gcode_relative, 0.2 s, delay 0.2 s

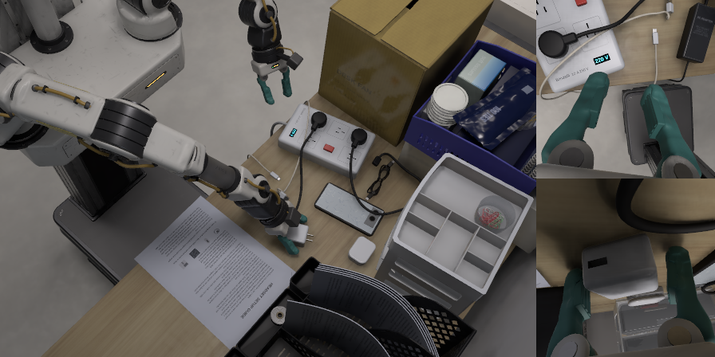R 559 95 19, 49 25 -84, -44 90 1, 64. L 345 272 176, 46 -17 -87, -33 -94 1, 29. Camera 842 -348 1224, -31 37 -88, 75 66 1

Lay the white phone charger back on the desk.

T1 G91 G1 X-5.6 Y-2.0 Z19.2
